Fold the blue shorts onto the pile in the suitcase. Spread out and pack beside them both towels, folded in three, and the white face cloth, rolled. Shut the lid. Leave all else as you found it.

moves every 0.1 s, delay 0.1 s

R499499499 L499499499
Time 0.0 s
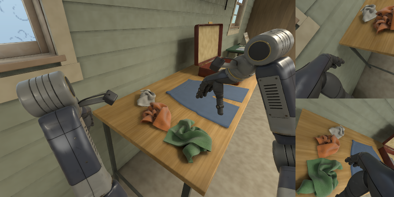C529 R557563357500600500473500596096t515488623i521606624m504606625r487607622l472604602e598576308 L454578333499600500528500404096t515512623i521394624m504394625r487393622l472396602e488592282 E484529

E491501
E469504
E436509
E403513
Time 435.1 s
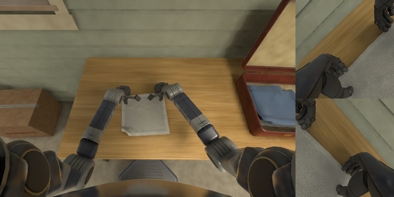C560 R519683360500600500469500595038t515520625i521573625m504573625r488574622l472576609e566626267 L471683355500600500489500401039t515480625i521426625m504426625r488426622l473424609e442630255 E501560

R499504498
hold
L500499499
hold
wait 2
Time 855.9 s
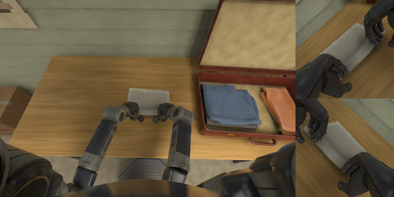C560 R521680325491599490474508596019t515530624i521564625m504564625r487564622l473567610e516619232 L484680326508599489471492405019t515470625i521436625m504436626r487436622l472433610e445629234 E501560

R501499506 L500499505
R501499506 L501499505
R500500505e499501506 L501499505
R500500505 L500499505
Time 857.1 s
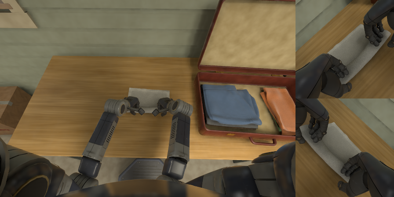C560 R521680333491599490474508596019t515530624i521564625m504564625r487564622l473567610e518621239 L484680334508599489471492405019t515470625i521436625m504436626r487436622l472433610e447630241 E501560

R500500505 L500500505
R500499505 L501499505
R500499505 L501499505
R500500505 L500499505
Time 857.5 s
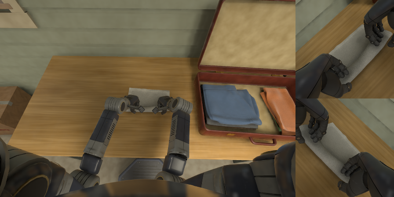C560 R522680336491599490474508596019t515530624i521564625m504564625r487564622l473567610e518622241 L484680337508599489471492405019t515470625i521436625m504436626r487436622l472433610e448631244 E501560

R500500505 L500499505
R501499506 L500500505
R500499505 L500500505
L501499503
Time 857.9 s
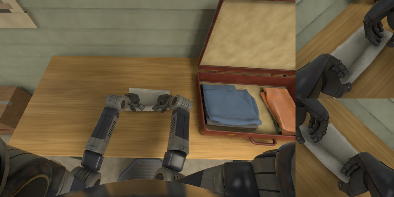C560 R522680339491599490474508596019t515530624i521564625m504564625r487564622l473567610e518621245 L484680339508599489471492405019t515470625i521436625m504436626r487436622l472433610e449631247 E501560

hold
hold
hold
R501500500
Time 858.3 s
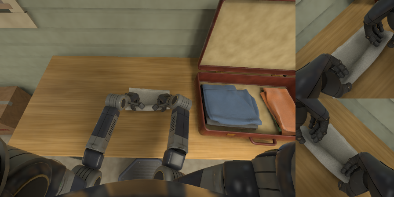C560 R521680339491599490474508596019t515530624i521564625m504564625r487564622l473567610e518621245 L485680340508599489471492405019t515470625i521436625m504436626r487436622l472433610e449631247 E501560

Re506503500
Re519509496
R500499499e529513494
Re532513496
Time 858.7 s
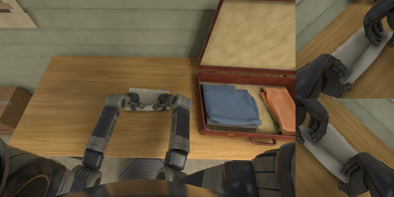C560 R522680339492599490474508596019t515530624i521564625m504564625r487564622l473567610e526625243 L485680340508599489471492405019t515470625i521436625m504436626r487436622l472433610e449631247 E501560

Re532511497
Re530509499
Re526507500
hold
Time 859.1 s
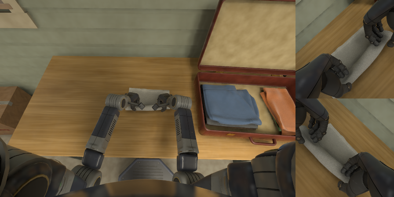C560 R521680339492599490474508596019t515530624i521564625m504564625r487564622l473567610e536628243 L485680340508599489471492405019t515470625i521436625m504436626r487436622l472433610e449631247 E501560

hold
hold
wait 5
L500500500
R500500500501500500500 L500500501501500500500
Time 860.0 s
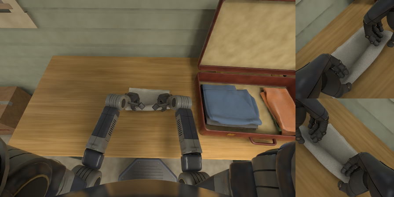C560 R522680339491599490474508596019t515530624i521564625m504564625r487564622l473567610e539629243 L485680340508599489471492405019t515470625i521436625m504436626r487436622l472433610e449631247 E501560

R500500501502500500500e496499500 L500500501502500500500
R501501501e493499500 L500500501502500500500
R500501501502500500500e493499500 L500500501502500500500
R500500502502500500500e493498500 L500500502502500500500
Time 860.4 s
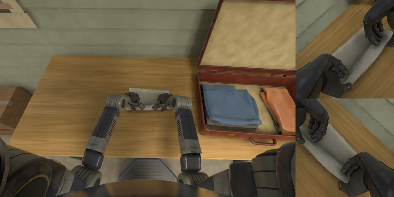C560 R522680340491599491474506596019t515530624i521564625m504564625r487564622l473567610e538629242 L485680341508599491471494405019t515470625i521436625m504436626r487436622l472433610e449631247 E501560

R499500502502500500500e493498501 L500500503502500500500
R501500503502500500500e493498501 L500500503502500500500
R500500503503500500500m500501500e495499500 L500500503503500500500
R500500503503500500500m500501501e498500500 L500500503503500500500
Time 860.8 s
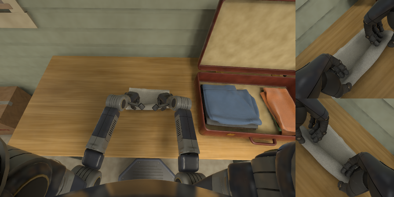C560 R522681342491599494474503597019t515530624i521564625m504564625r487564622l473567610e535628242 L485681342508600494471497404019t515470625i521436625m504436626r487436622l472433610e449631247 E501560

R500500503502500500500e500500501 L500499503503500500500
R501499504503500500500m500501501e500500502 L500499504503500500500
R500499505503500500500e499500501 L500499505503500500500
R500499505503500500500e498500502 L500499505503500500500
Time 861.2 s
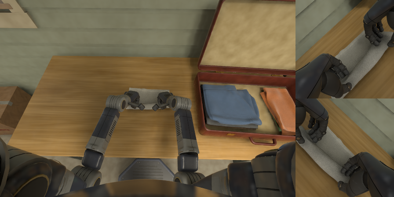C560 R522681344491600499474499597020t515530624i521564625m504565626r487564622l473567610e535628243 L485681345508600499471502404019t515470625i521436625m504436626r487436622l472433610e449631247 E501560

R500499505503500500500m500500499 L500499506503500500500
R500499505503500500500 L500499506503500500500
R500499506503500500500 L500498506503500500500
R501499506503500500500 L500499506503500500500
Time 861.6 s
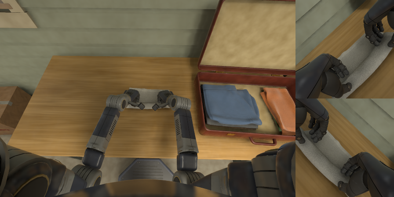C560 R522680347491600503474495596020t515530624i521564625m504565625r487564622l473567610e534628243 L485680348508600503471505405019t515470625i521436625m504436626r487436622l472433610e449631247 E501560

R500499506503500500500 L500499506503500500500
R500498506503500500500 L500499506503500500500
R500498505503500500500 L501498505
R500499505503500500500e493497503 L501498505502500500500
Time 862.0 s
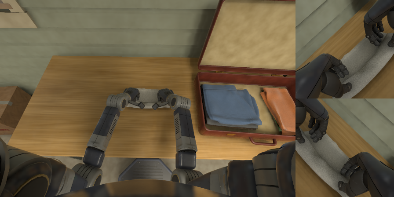C560 R522680350492599507474491596020t515530624i521564625m504565625r487564622l473567610e533628245 L485680351508599507471509405019t515470625i521436625m504436626r487436622l472433610e450631248 E501560

R500499505502500500500e489496504 L501499505503500500500
R500499504502500500500e490497505 L500499505
R500499504502500500500 L500499504502500500500
R501499504502500500500 L500499504
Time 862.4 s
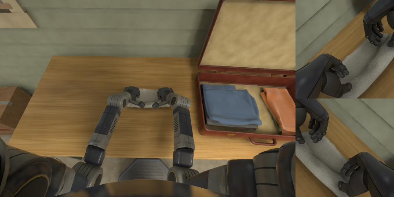C560 R522680352492599510474488596020t515530624i521564625m504565625r487564622l473567610e530627246 L485680353508599510471512405019t515470625i521436625m504436626r487436622l472433610e450631250 E501560

R501499504 L500499503502500500500
R500499503501500500500 L500499504
R499499503502500500500 L500499503501500500500
R500499503e494497503 L500499503
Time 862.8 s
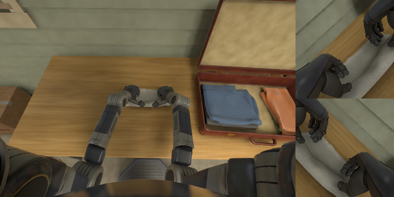C560 R522680355492599512474486596020t515530624i521564625m504565625r487564622l473567610e528626247 L485680355508599512471514405019t515470625i521436625m504436626r487436622l472433610e450631250 E501560

R501499502e487494505 L501499502501500500500
R500499501e485494505 L501499502
Re490496503 L500499501501500500500
hold
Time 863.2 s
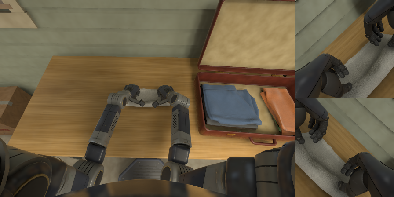C560 R522679356492599514474485595020t515530624i521564625m504565625r487564622l473567610e524624249 L485679357508599513471515406019t515470625i521436625m504436626r487436622l472433610e450631251 E501560

R500499499501500500500
hold
hold
R501498499 L501496498
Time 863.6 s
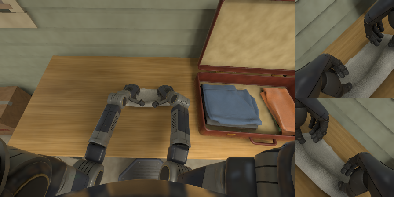C560 R522679356492599514474484595020t515530624i521564625m504565625r487564622l473567610e524624249 L485679357508599514471516406019t515470625i521436625m504436626r487436622l472433610e450631251 E501560

R501496498 L501493498
R501493497 L500491499
R501492497 L500490499
R501492497 L500489498
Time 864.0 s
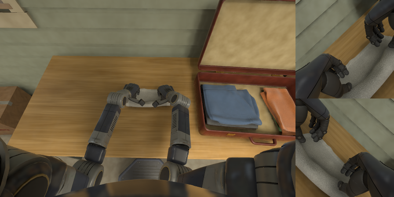C560 R522678356492599514474484595020t515530624i521564625m504565625r487564622l473567610e524624248 L485677357508599514471516406019t515470625i521436625m504436626r487436622l472433610e450631251 E501560

R501491497 L500490497
R501490496 L501492496499500500500
R501489496 L501495495498500500500
R501489496 L500496492496500500500
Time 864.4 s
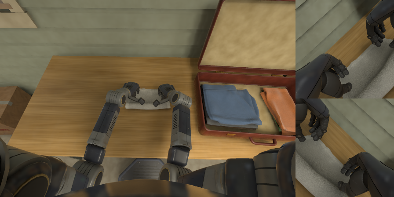C560 R522674355492599514474484595020t515530624i521564625m504565625r487564622l473567610e524624247 L485673356508599513471515406019t515470625i521436625m504436626r487436622l472433610e450631251 E501560

R502489496 L500497488495500500500
R501489496 L499498484495500500500
R501489496 L500499480495500500500
R501490496 L500499477495500500500
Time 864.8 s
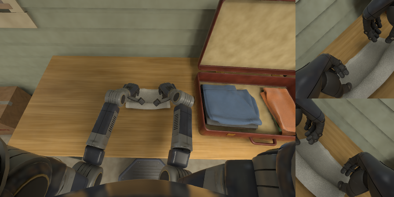C560 R523669353492599514474484595020t515530624i521564625m504565625r487564622l473567610e523624246 L485672351508599507471509405019t515470625i521436625m504436626r487436622l472433610e450631249 E501560

R501491497 L499499477496500500500
R501491497 L499499478496500500500
R501492497 L499500479496500500500
R501494498 L500500481497500500500
